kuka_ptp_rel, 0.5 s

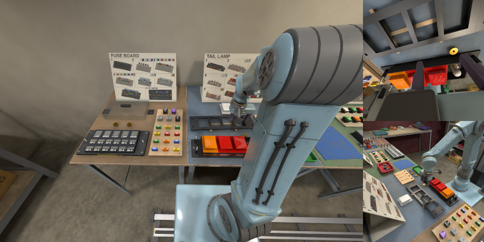R joints -14 14 -27 120 -6 57 -33, 443 -60 107, -1 1 -100, 0 -100 -1, 66. Torso joints 431. Base. Camera 18 186 575, 66 1 -76, 2 -100 0

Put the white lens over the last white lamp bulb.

PTP_REL {A1 4.79, A2 15.13, A3 3.31, A4 -20.81, A5 2.93, A6 7.91, A7 -4.22}
